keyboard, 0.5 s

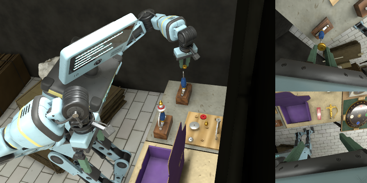R -226 698 542, 0 100 0, -23 0 -97, 110. L 125 935 1256, -7 98 20, -96 -1 -29, 24. Base. Camera 1187, -9 65 75, 99 13 0

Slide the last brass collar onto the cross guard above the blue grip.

L> f29 w1 x8
